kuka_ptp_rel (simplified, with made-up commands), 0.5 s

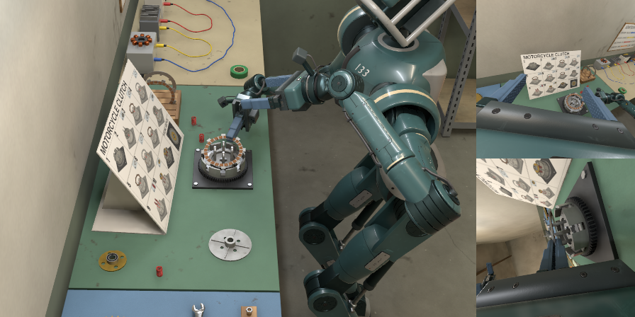R joints 9 31 -23 113 -95 46 39, 439 -48 83, 37 90 -24, -9 -22 -97, 3. L joints 16 94 28 140 -88 55 31, 383 224 415, 82 -42 -38, -49 -87 -8, 110. Torso joints 377. Base. Camera 465 1459 1236, -3 -77 -63, -100 1 3

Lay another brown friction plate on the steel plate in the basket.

R: PTP_REL {A1 -0.99, A2 -0.58, A3 -0.27, A4 -2.00, A5 1.37, A6 -0.59, A7 -3.52}
R: GRIP(0.1)
